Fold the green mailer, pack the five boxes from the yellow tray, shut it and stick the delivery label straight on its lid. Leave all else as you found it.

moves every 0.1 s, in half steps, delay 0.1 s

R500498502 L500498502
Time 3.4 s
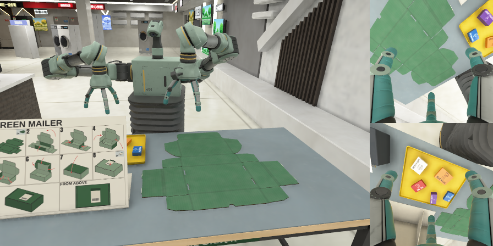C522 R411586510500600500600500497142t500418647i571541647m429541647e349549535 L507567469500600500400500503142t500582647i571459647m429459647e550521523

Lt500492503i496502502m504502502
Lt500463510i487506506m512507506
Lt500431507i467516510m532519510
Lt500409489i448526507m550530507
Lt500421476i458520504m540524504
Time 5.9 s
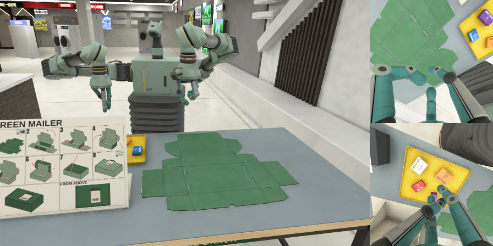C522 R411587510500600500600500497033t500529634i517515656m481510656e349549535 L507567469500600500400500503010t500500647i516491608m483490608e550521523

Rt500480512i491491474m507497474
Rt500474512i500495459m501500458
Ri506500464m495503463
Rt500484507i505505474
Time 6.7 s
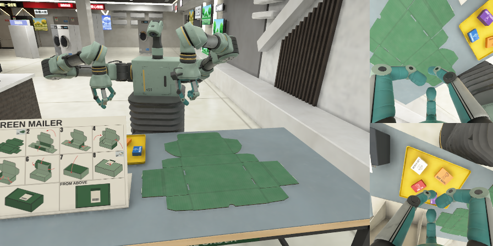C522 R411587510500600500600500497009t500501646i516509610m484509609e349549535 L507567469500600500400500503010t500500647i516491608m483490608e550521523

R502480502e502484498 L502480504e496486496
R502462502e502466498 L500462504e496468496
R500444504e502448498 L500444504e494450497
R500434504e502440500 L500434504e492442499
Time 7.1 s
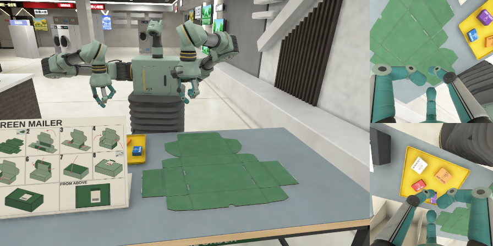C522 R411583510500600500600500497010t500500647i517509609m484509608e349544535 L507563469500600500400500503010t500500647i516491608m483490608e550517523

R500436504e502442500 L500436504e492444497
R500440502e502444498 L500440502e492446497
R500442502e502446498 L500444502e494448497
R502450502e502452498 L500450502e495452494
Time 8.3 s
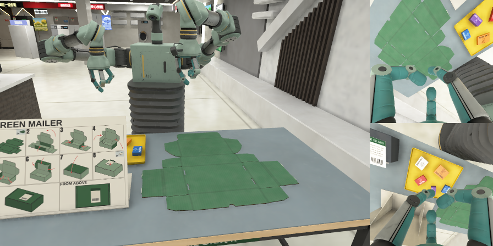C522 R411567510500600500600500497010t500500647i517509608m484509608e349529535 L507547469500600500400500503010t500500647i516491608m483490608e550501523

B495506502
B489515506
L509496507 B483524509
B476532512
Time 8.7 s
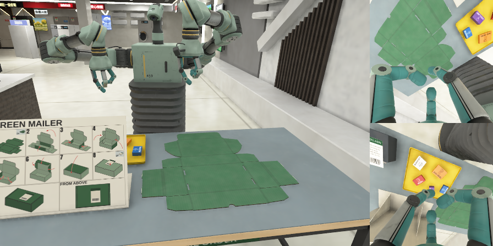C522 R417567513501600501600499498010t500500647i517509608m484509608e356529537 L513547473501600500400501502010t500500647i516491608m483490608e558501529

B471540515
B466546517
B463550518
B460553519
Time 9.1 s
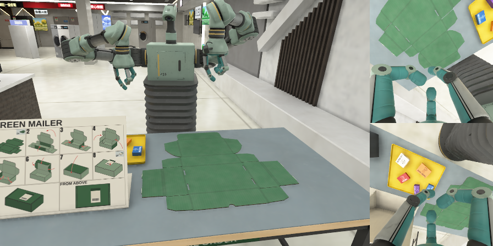C522 R442566524500600500600500503010t500500647i517509608m484509608e379529545 L540547489500600500400500497010t500500647i516491608m483490608e580501546

B459555520
B458555521
B460554520
B462551519
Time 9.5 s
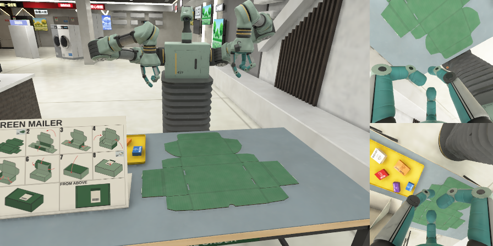C522 R470566540500600500600500509010t500500647i517509608m484509608e406529557 L570546511500600500400500491010t500500647i516491608m483490608e607501570

B465547517
B469541516
B475534513
B481526510
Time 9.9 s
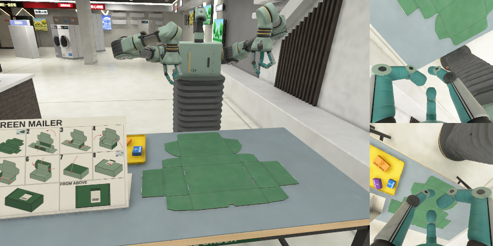C522 R492566554500600500599500514010t500500647i517509608m484509608e426529567 L594546529500600500401500486010t500500647i516491608m483490608e626501589

B487518506
B493509503
hold
hold
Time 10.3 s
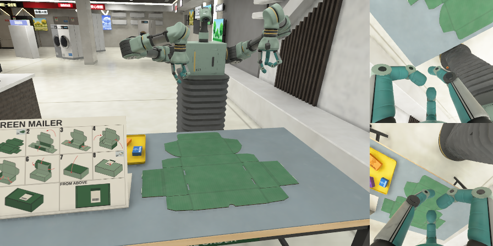C522 R498566557500600500599500515010t500500647i517509608m484509608e432529570 L599547534500600500401500485010t500500647i516491608m483490608e631501594

hold
hold
hold
hold
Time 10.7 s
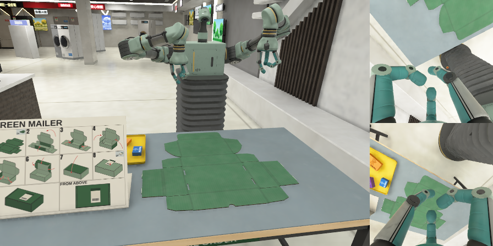C522 R497567557500600500599500515010t500500647i517509608m484509608e432529570 L598547533500600500401500485010t500500647i516491608m483490608e631501595

L500498504
hold
hold
hold
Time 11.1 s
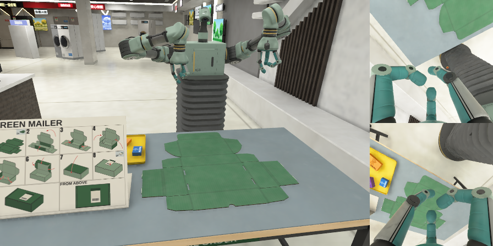C522 R497566557500600500599500515010t500500647i517509608m484509608e432529570 L598547533500600500401500485010t500500647i516491608m483490608e631501595

hold
R494526462496492496500 L493526489502468504500
R488556419493484491500 L483556472505438510500
R482580383491478489500 L476582458509414513500
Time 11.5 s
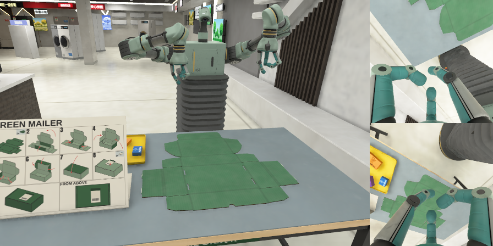C522 R496570552502600499598498519010t500500647i517509609m484509608e430531571 L597550532498600501404498470010t500500647i516491608m483490608e631504592

R481586373491476487500 L471588453509406513500
R481586373489476487500 L471588455509404513500
R481586375489476487500 L474586458509404513500
R481584377487476487500 L476584460507406513500
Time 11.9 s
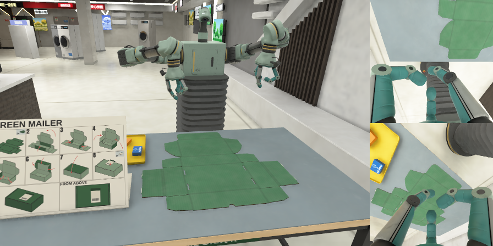C522 R493585529510599495594492532010t500500647i517509609m484509608e429541570 L592566523489599504435495424010t500500647i516491608m483490608e628517585

R481584377487476487500 L476586460507406513500
R481584375487476487500 L476586458507404513500
R481586375488476485500 L474588458509404513500
R483584377489476487500 L474586458509406513500
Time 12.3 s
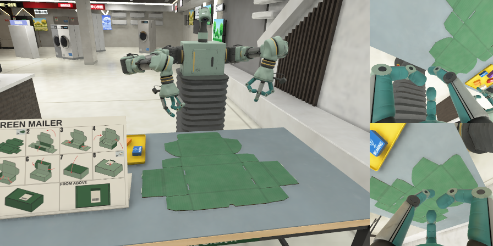C522 R490600507519598491588487546010t500500647i517509609m484509608e434550567 L588581515480598500486497401010t500500647i516491608m483490608e627530581

R484582381487476487500 L474584460509408513500
R485580397487480489500 L476574464507416511500
R490578417489484491500 L481566470507424509500
R493578434491488493500 L481562472505430510500
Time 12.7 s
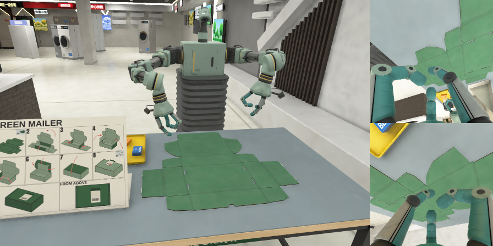C522 R487615489527596489580484558010t500500647i517509609m484509608e447557562 L583595508475597494536503407010t500500647i516491608m483490608e624541578

R498592460493492495500 L479568470505424510500
R502602482494496499500 L476578464507414511500
R506586497494500501500 L472584461507408513500e452576487
R506552503 L472592461507410513500
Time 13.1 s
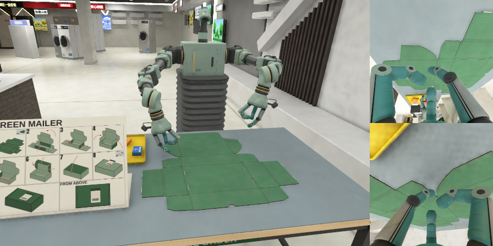C522 R487632483529595487578484561010t500500647i517509609m484509608e458565560 L579608501474595485575510434010t500500647i516491608m483490608e619551577

R504520504 L477610470507428511500
Rt500498501 L486626481505450508500
Rt500497502 L491618491502472504500
R505506508500500500500t500496502 L494590497
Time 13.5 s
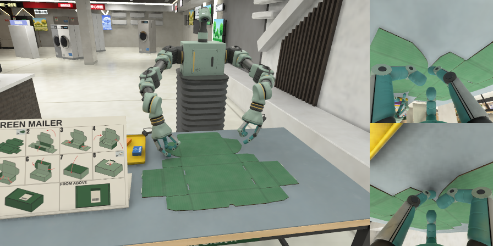C522 R487634482529595485578485561011t500503645i517509609m484509608e459566560 L576628497475595480592517464010t500500647i516491608m483490608e610564576

Rt500495503 L496550500
Rt500494503
Rt500493504
Rt500493504
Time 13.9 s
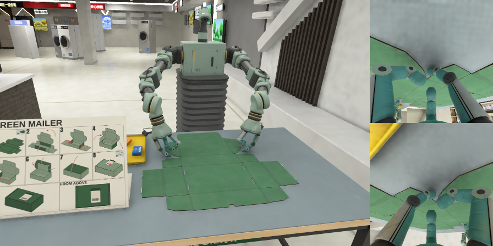C522 R487633482529594485578485561011t500502645i517509609m484509608e459566560 L575633496475595479593516466012t500497645i516491608m483490608e607567576

Rt500493504 Lt500504503
Lt500505503
R513504505500500500500t500492505 L488504501500500498500t500506504
R528502501498500500500 L475502492496500498500t500507504
R541500506t500491505 L467502493
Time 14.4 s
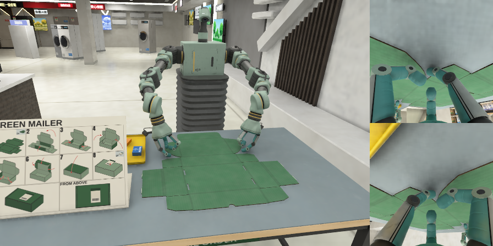C522 R489633482529594485578486561010t500501646i517509609m484509608e459566560 L574633495476595478593516466011t500497645i516491608m483490608e606567576

R544502516504498500500 L474502505500502500500t500507504
R540502536508498499500 L489502527504502500500t500507504
R536504559 L503502554t500507504
R532506579 L518504577
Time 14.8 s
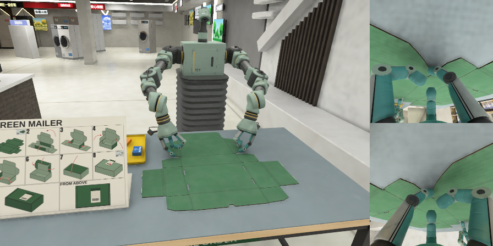C522 R495632486530595486578484561011t500497648i517509609m484509608e456567561 L571633497476595478593516465010t500500647i516491608m483490608e608568577

R534508599t500497502 L528506598
R537508609t500498501 L531506607
R538508615t500499501 L534506613t500505503
R538508615 L536506615
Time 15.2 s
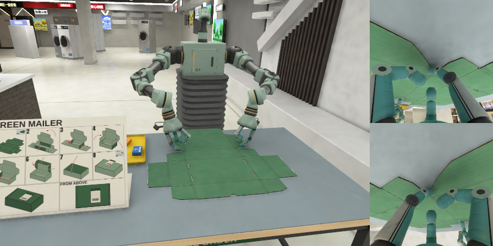C522 R500632502529595486578485561011t500497648i517509609m484509608e442570567 L576633513476594478593515465010t500501647i516491608m483490608e628571585

R538508615t500500501 L536508615
R538508615 L536508615t500504502
R538506615t500500501 L536508613t500504502
R536506613t500499500 L536508613
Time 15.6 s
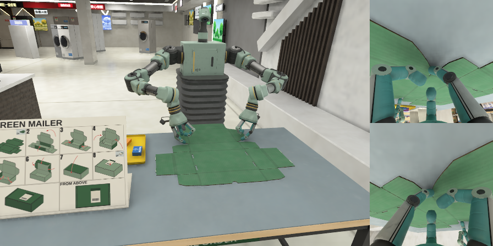C522 R506633520530594486578485561010t500499648i517509609m484509608e434572572 L582632531476594477593515466010t500501647i516491608m483490608e644572596

R535506611t500499500 L533508611t500503502
R533506603 L531508603
R527506586 L525508588
R521504564t500499500 L519506566
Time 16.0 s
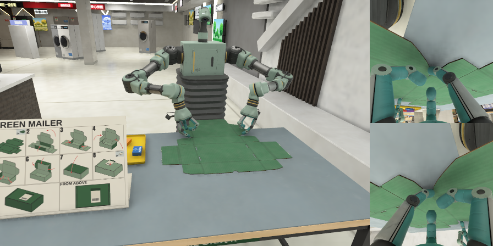C522 R511633536530594486578484561010t500500647i517509609m484509608e431574575 L587633547476594478593516465010t500499647i516491608m483490608e654573607

R512504539 L512506541
Rt500499501
Lt500506503
hold
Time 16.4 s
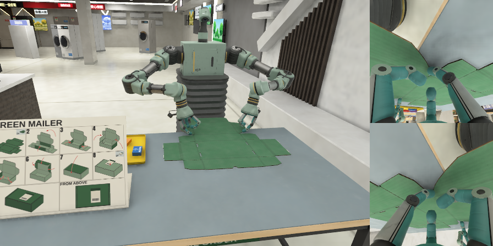C522 R513633540530595487578484561010t500501646i517509609m484509608e431575576 L588633551476594478592516465010t500499646i516491608m483490608e656573610

hold
R495470531506506499500 L500476480498506502500
R488442560512514499500 L501450446495512507500t500507503
R478440597518524496500 L498444400485520512500
R467464626523532494500 L495462372482524516500t500498498
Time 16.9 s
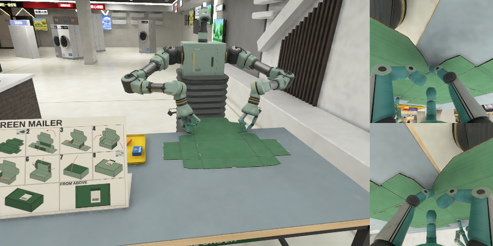C522 R512628546530595489580481557010t500499647i517509609m484509608e427573577 L588629546473594478591517462013t500505649i516491608m483490608e655570607

R461488647529538491500t500501499 L493482354478528516500t500495498
R459496651531538491500 L495490348476528519500t500495498
R462498645531538491500 L497492352476528517500
R466502638529534491500 L498492360478526516500
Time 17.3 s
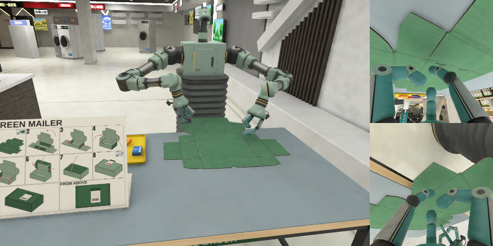C522 R506625570533594498589470534009t500500647i517509609m484509608e416575588 L587625521459587472581521445010t500500647i516491608m483490608e645572597

R475518607523526494500 L498494380479522514500
R485540570514516497500 L498498400481516510500
R494558537508508499500 L498502418483512508500
R498566522504506500500 L498506426482510506500
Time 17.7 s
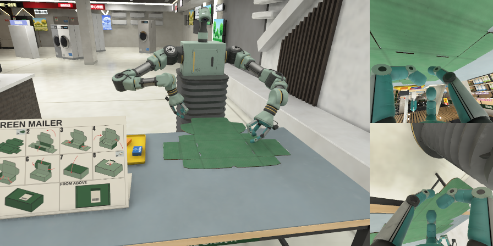C522 R502629587537593504591463517009t500500647i517509609m484509608e411579598 L586625500449580469572520433010t500500647i516491608m483490608e630572586

R524562516 L499528446484504504500
R558552514e552558477 L499558470486498499500
R588532515e580564452 L499564492490494497500
R600514514e594558440 L502546502
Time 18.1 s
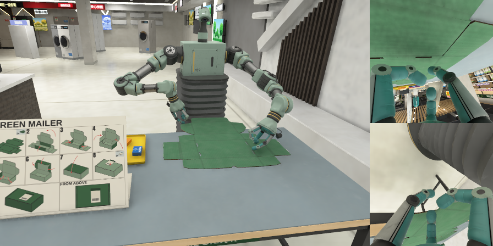C522 R507640590537593504592463514009t500500647i517509609m484509608e418588596 L585631491446576464569516430010t500500647i516491608m483490608e619574582

R579500510 L503522506496496498500
R545498505 Lt500504502
R516498502 Lt500505503
L499516510t500506503
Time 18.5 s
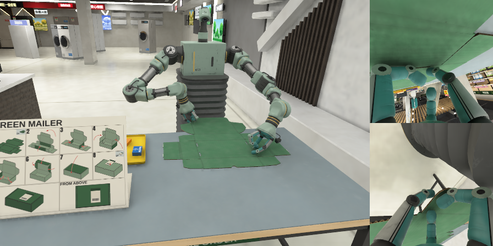C522 R519641592537593504592463514009t500500647i517509609m484509608e427593590 L586633490447575460571513431013t500496644i516491608m483490608e620576583

Lt500507504
Lt500508505
Lt500508505
Lt500509505
Lt500510506
Lt500511506
hold
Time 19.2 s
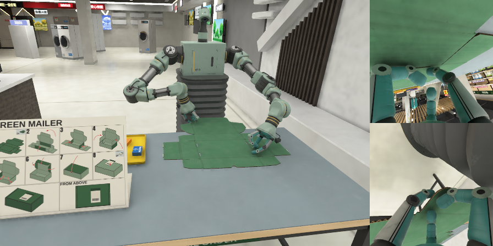C522 R519641592537593504592463514009t500500647i517509609m484509608e428593590 L586633490447575460571513431012t500497645i516491608m483490608e620576583

Lt500512506
Lt500512507
Lt500513507
hold
R502490502 Lt500514507
R500472502 Lt500515507
R500450504
R500432502502500500500 Lt500516508
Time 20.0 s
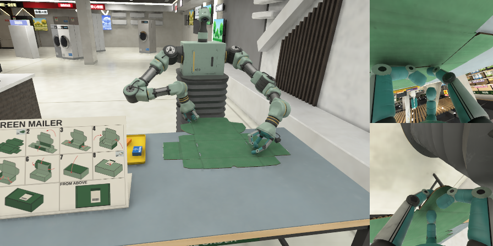C522 R519637592537593504592463514009t500500647i517509609m484509608e428592589 L586633490447575460571513431011t500498645i516491608m483490608e620576583

R504420496504498500500
R505404487508496501500 Lt500517508
R506390477508496501500
R507372469504498502500 Lt500517508
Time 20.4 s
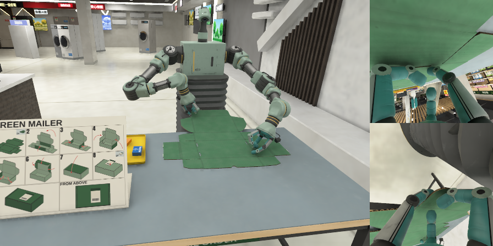C522 R519622590537593507592463514010t500499647i517509609m484509608e430585581 L586633490447575460571513431011t500498646i516491608m483490608e620576583

R506360459498500500500e522408437 Lt500518508
R507356447494502499500e520404444
R509360431494502499500t500503499e519402450 Lt500519508
R512370416496502498500
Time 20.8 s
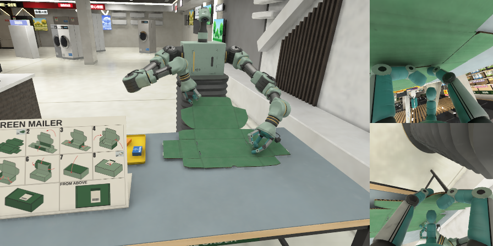C522 R520599582537593506592462514011t500497648i516510607m484509608e434569572 L585632490447575460571513431011t500498646i516491608m483490608e620576583

R514378402t500505498i500500501 Lt500519508
R515386392t500507497 Lt500519508
R518394382t500508496
R519406371i501499503
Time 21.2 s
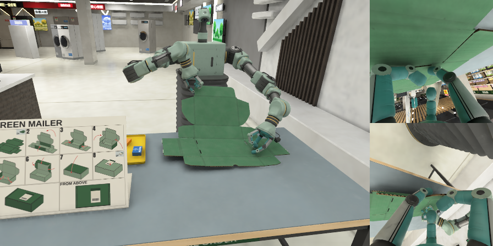C522 R522579565538592506591462514012t500495650i515510605m484509608e437555566 L585632490447575460571513431010t500500646i516491608m483490608e620576583

R520418363t500510495
R519434355t500511494i502498503 Lt500518508
R521450351t500510494i502498504
R519464349t500505497i501500501
